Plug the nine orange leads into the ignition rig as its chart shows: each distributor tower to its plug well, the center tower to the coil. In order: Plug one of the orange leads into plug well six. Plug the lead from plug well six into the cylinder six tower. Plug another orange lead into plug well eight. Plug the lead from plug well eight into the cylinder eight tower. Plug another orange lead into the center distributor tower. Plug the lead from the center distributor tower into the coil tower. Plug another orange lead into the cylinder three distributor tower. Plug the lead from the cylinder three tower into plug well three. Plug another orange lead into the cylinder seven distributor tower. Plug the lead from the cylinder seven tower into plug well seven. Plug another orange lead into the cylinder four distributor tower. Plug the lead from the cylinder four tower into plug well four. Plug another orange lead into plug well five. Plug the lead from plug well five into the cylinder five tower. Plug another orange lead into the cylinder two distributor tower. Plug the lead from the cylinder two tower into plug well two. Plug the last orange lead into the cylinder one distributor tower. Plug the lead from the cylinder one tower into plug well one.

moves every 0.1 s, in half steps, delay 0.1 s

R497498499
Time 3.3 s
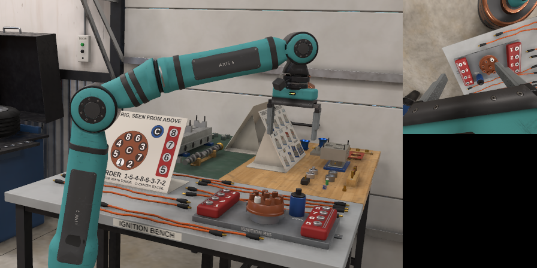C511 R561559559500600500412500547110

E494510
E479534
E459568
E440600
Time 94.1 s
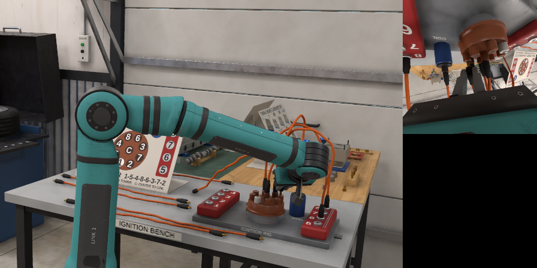C511 R564606595484557581402500480014

R498526500
R498526500
R498522500
hold
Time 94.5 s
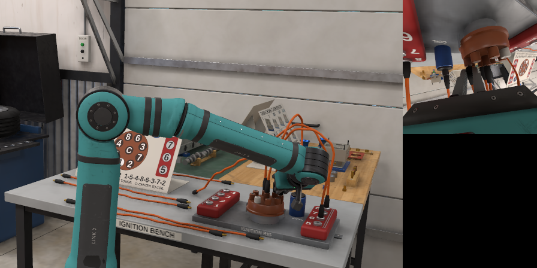C511 R564608595484556581402501480014

hold
R498514502496500501500
hold
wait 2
R498506502496500499508
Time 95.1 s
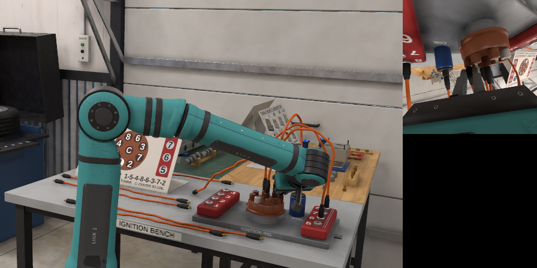C511 R564608595483555582402500480014

R496500501496500499510
R496498501496500499509
R495488497
R495482487496502499500
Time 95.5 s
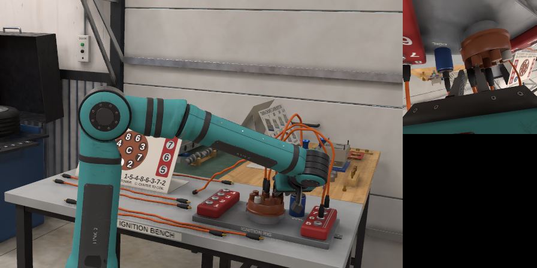C511 R564609595483556581402500480023

R495478474496506499500
R486464456492514498500
R471452439488524498500
R449440430480538498500
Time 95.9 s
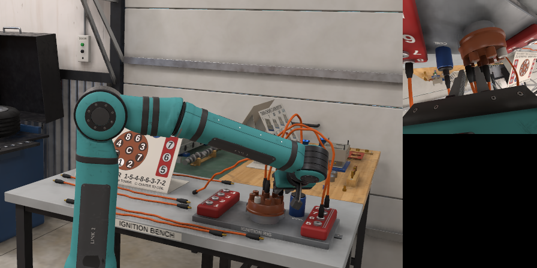C511 R563606591487558580401500484023

R428436427472550498507
R413438441468560501500
R405444457466566503500
R405454481464566506500
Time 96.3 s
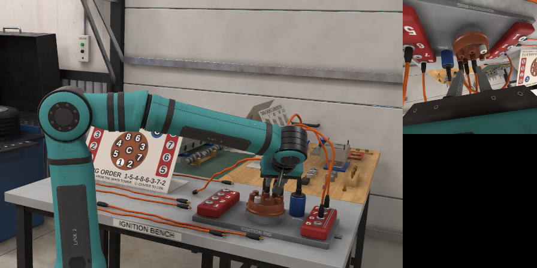C511 R553597581506569572400499509030

R409460501467564507500
R417466523469560509500
R427472540472556511500
R438478558473552513500
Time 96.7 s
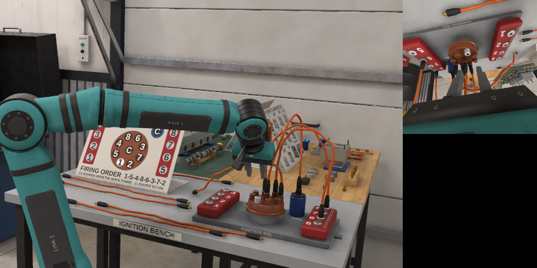C511 R539591582524581553409499542030

R446484572476550514500
R458490585477550516500
R466496596476552519500
R477506604479556522500
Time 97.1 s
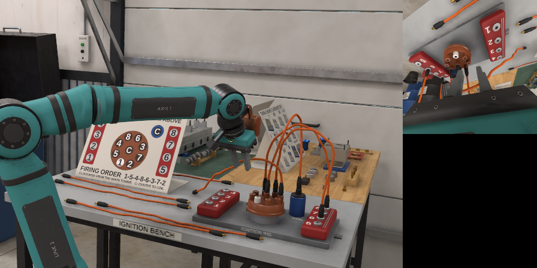C511 R531589593529589534423500564030

R484512611482560522500
R490516615485566522500
R492520617488570521500
R493522621490574522500
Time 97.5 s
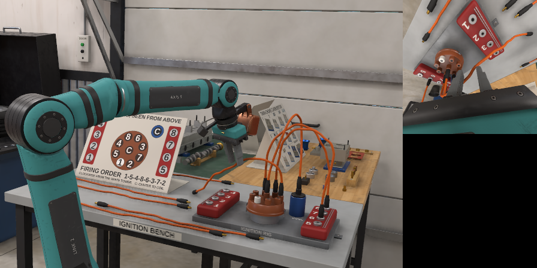C511 R529591610526595516447500585030

R492524621493576521500
R490526624495578522500
R490526625498580520500
R488528626500580520500
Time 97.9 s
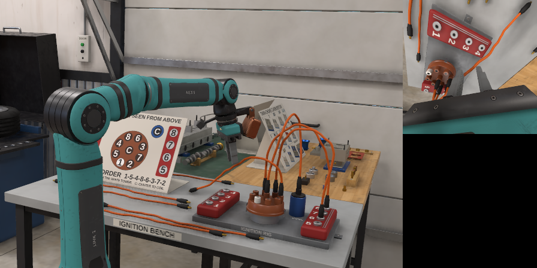C511 R528595628519598503485500599030

R488528627502582520500
R487530630504582520500
R487532630506582519500
R487536630508582519500
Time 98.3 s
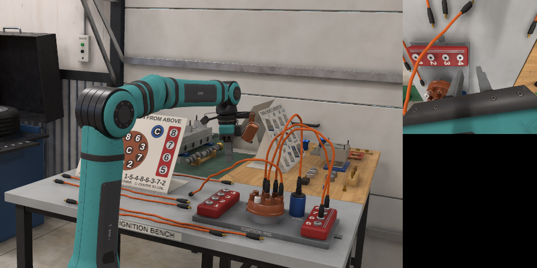C511 R527599648509600497528500596030

R488540629510582516500
R487542621511576515500
R490544610510568513500
R492540585509552508500
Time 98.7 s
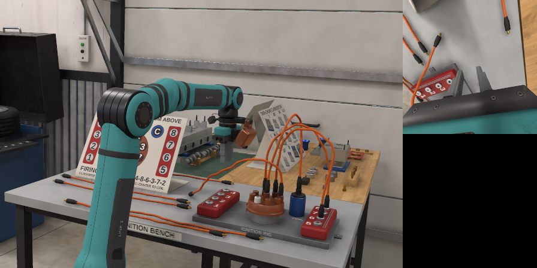C511 R525606668500600500565500576030

R494532561505536506500
R496520534504522504500
hold
hold
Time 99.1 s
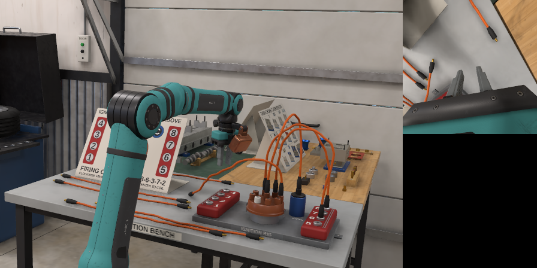C511 R524611677497600504579500562030

hold
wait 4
R501498498
hold
hold
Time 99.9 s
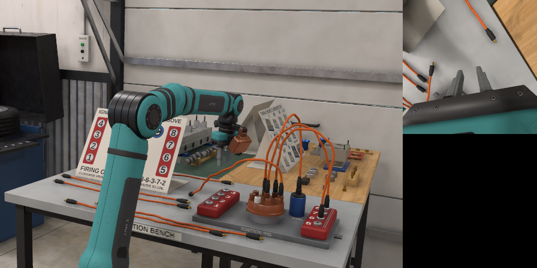C511 R524611678496600504580500561030

R500498497
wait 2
R488502489500504500494
R476508479502508501500
R453516462504518501500
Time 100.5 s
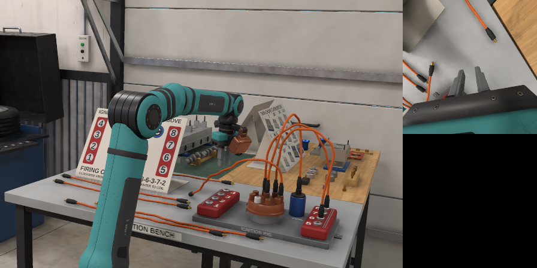C511 R523612677496600504580500559024

R433524446506526502500
R415532433506532502500
R405538426507534504500
R402540423507536504500
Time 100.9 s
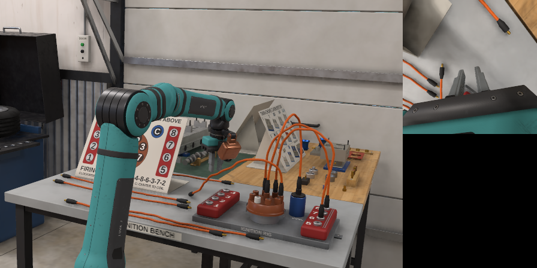C511 R512616668496600508588500547024

R404542421507536504500
R413546430505532503500
R428554444506526502500
R450562467504518501500
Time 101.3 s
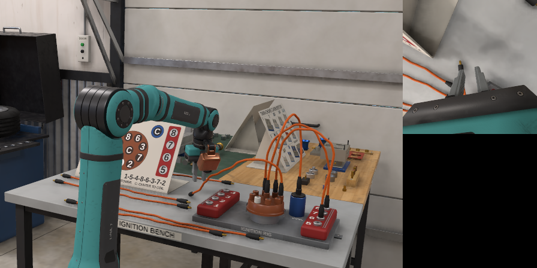C511 R499624657497599512595499531024

R469564484
R485554495
R492540500
hold
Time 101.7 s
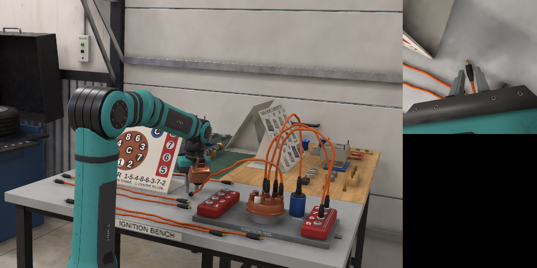C511 R495633656497599513596500526024

R498510499
hold
hold
R501498498500500500476
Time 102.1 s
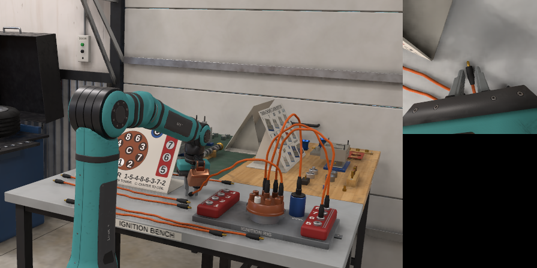C511 R495634656497599513596500527024

hold
hold
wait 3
R499484496498498499500
R500468492494494498500
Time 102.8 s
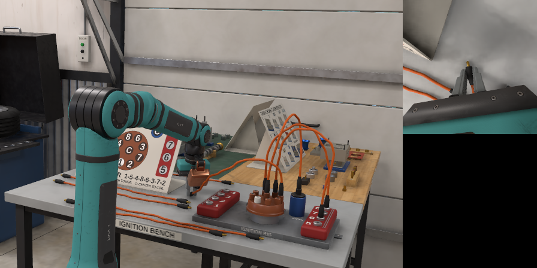C511 R495634656497599513596500527014

R503440482487482496500
R506418471477470492500
R513402456467454486500
R517396445461444480500
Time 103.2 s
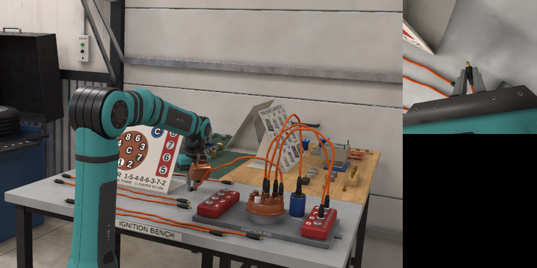C511 R496626653498600506593500536014

R523402436455434472500
R527412431454428467500
R530428429454426461500
R534438430458424457500
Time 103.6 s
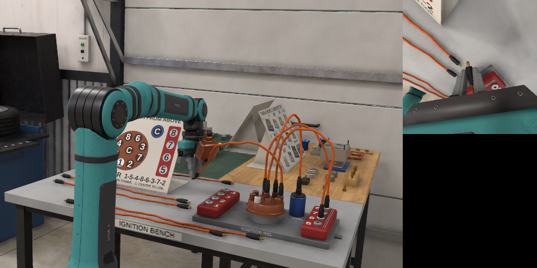C511 R499612644514598486576499565014

R537452433462424450500
R540462436467422446500
R544472440474422445500
R547482444480422443500
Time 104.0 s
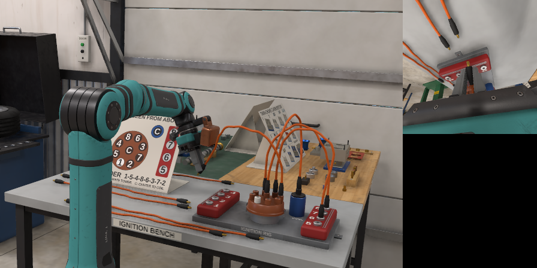C511 R505605634544587479544499590014

R552498449486424441500
R557514455492426442500
R558532464497432447500
R555544474501440456500
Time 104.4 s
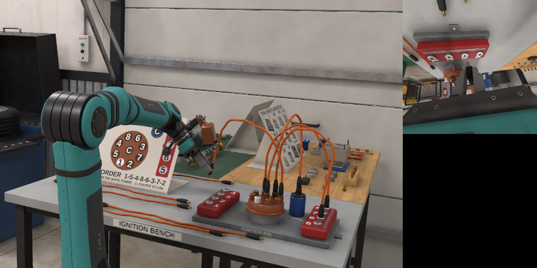C511 R513605627573568496506499600014

R544546483501456466500
R533540488501470478500
R519528494501482488500
R509514495
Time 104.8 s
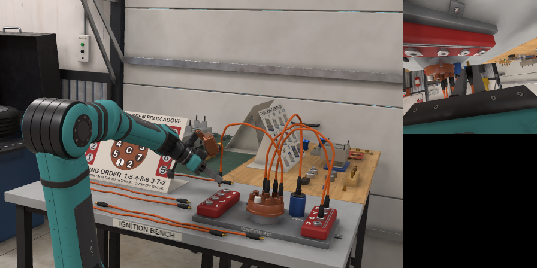C511 R520611624583554514483500599014

hold
hold
hold
R500504498
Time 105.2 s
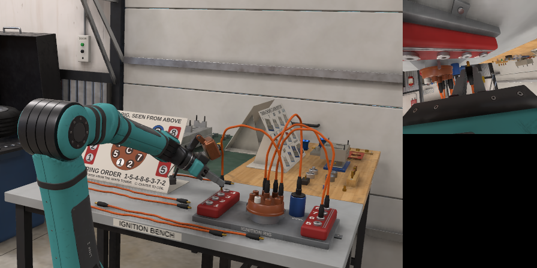C511 R521613624583553517480500598014

R500510498
R500516498
R498522498
R498524498
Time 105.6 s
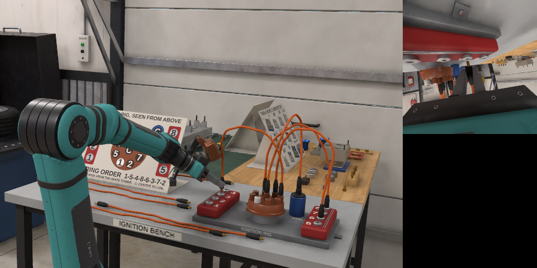C511 R521615624583553517480500598014

R498526498
R500526498
R500526498
R500522498
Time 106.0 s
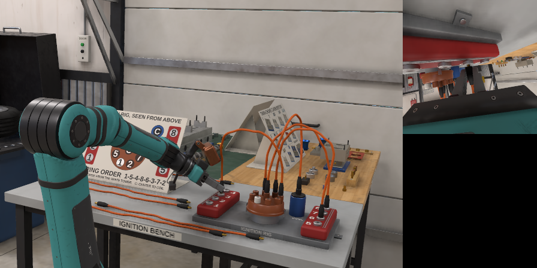C511 R521618624584552517480500598014

hold
hold
hold
R500506498500500502507
R500500498500500502510
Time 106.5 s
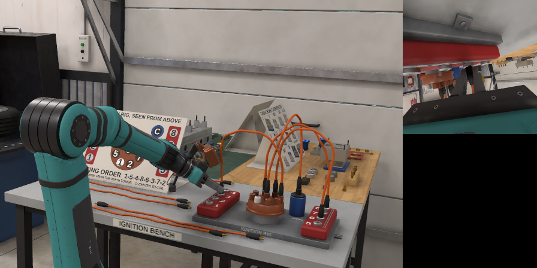C511 R521618624584552517480500598014

R500498498500500502508
R496490497500500502500
R485486495
R473480493499498504500
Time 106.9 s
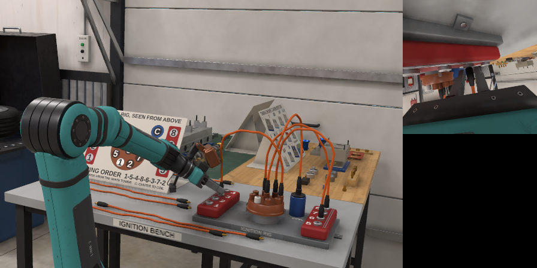C511 R521619624583553517480500598023

R451470488498490510500
R432460482496482518500
R417454476492472529500
R408452472487464536507
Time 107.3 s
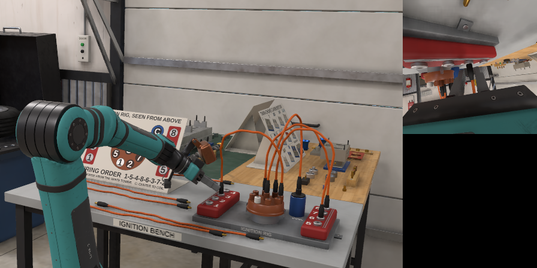C511 R514614622579557520475500597023

R412454472484458541500
R419460472481452544500
R430464471479450543500
R439468470476446542500
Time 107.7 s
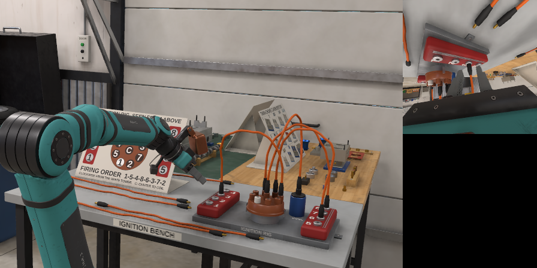C511 R501608618560574529455501589030

R451472469475444539500
R461476468472440537500
R473480465471436533500
R483486461468434531500
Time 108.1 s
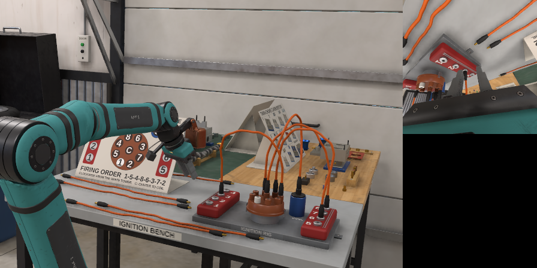C511 R494604613535588532431501573030

R495490457467430526500
R506494454466428522500
R520500448465424516500
R533504444464424513500
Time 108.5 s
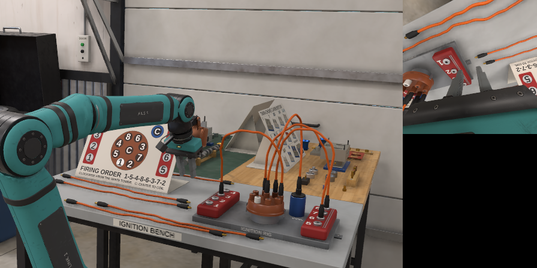C511 R493603607512596524410501543030

R546510438464422508500
R558512435466420506500
R567516433466420502500
R575520430468420499500
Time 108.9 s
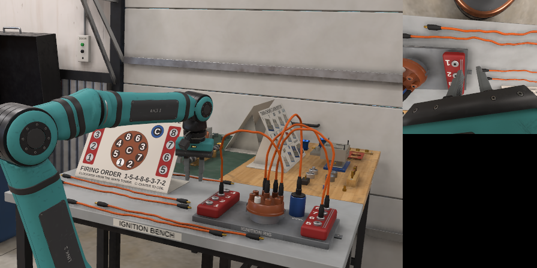C511 R499604598501600510400501502030

R580522428466418493500
R584522429469418490500
R588524429468418486500
R590526429470418483500
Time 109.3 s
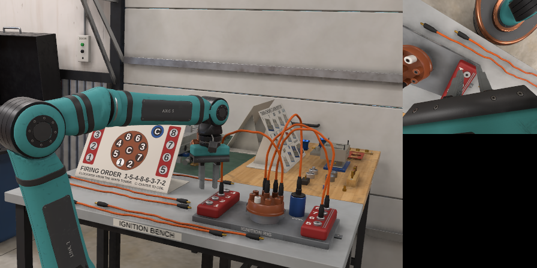C511 R511608588503600494408501460030

R594530428472418479500
R595534430475418479500
R593538436479424478500
R585538444482434479500
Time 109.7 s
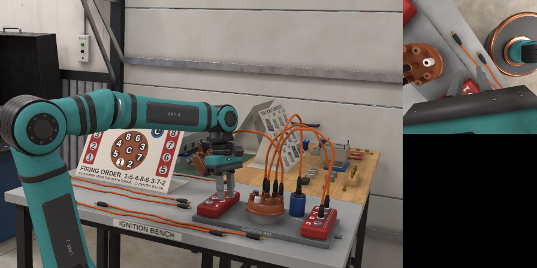C511 R525613578517597486434501425030

R566536455488450482500
R548528468491464487500
R528518480495480491500
hold
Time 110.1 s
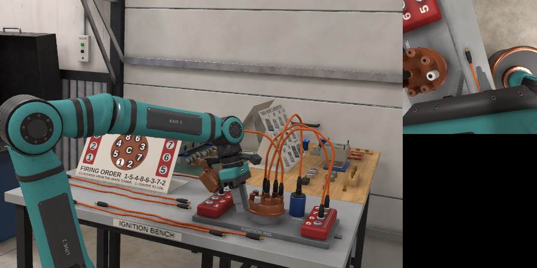C511 R535618571529595486456500410030

hold
hold
R501500497
hold
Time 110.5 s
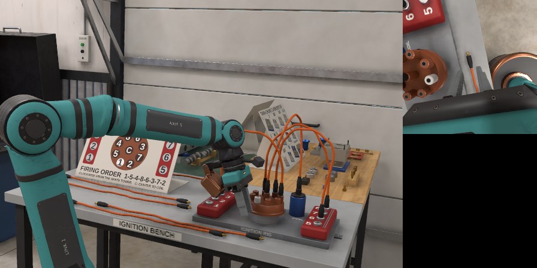C511 R537619571531594486458500409030

R501502497499500498494
R505510496
R508524494500498500500
R517546490
R525566487
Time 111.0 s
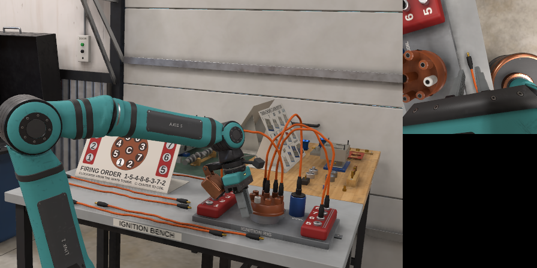C511 R537621570531594486459500409024

R527574486
R525572487
R519554489
R512536492
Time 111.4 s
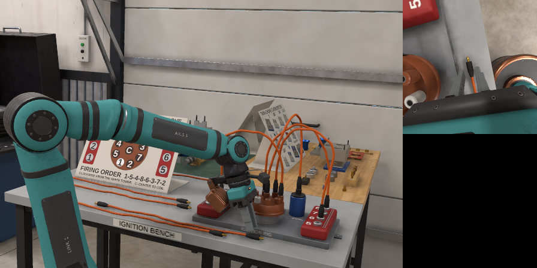C511 R542632568531594486459500409024

hold
hold
hold
hold
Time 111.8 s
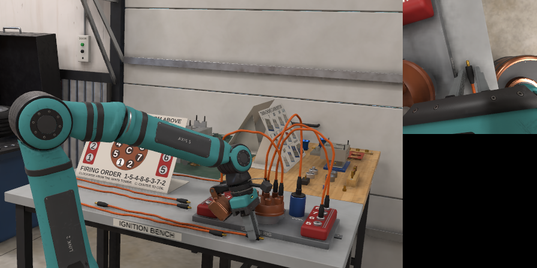C511 R543636568531594486459500409024

R499498498500498500476
hold
hold
hold
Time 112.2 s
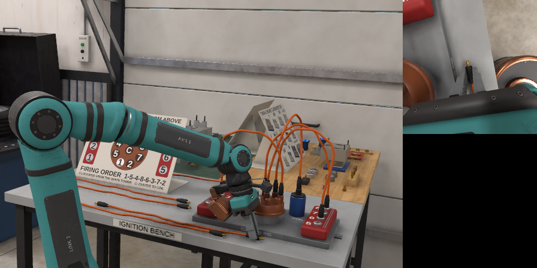C511 R543636568531594486460500408013

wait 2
R499486498503502501500
R498468496505506507500
R499440494509512516500
R501416493515518528500
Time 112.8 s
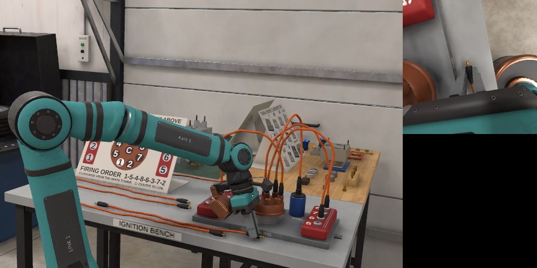C511 R543632567528595487458500409013

R502398490522526543500
R504388491531534554500
R507390492539540561500
R511398496547544563500
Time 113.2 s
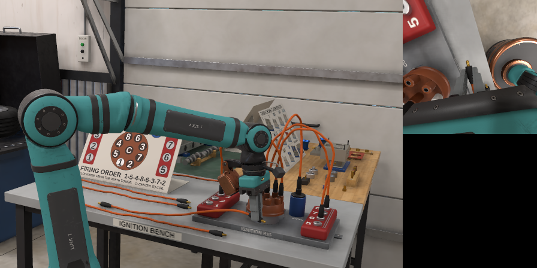C511 R543617566504600498444501417013

R516408502552546562500
R522418509556548560500
R529428517561548558500
R534436525565548554500
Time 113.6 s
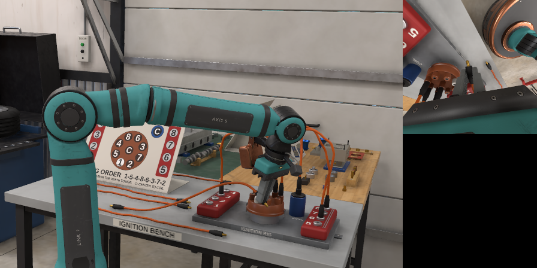C511 R546604567476593529425501434013

R541446536568548549500
R546456545570548544500
R548472558571548538500
R550488569571548532500
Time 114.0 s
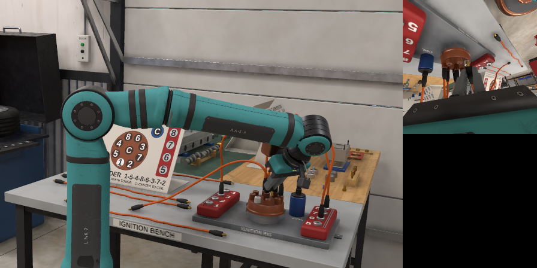C511 R553597574468569565411500455013

R544508573567546527500
R538522573559540521500
R528530559544530514500
R518530545531522507500
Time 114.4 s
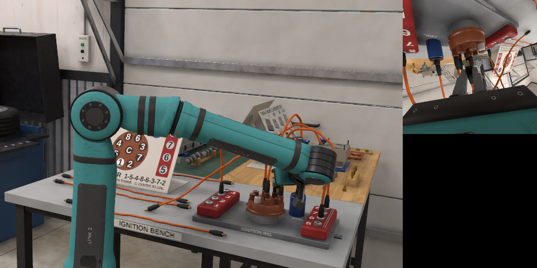C511 R560599585477541588403500475013

R508520527
hold
hold
R498500502
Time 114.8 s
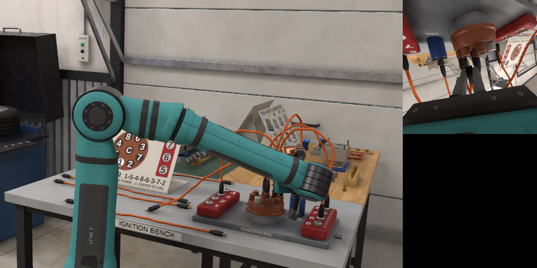C511 R561602588482534592402500480013

hold
hold
hold
hold
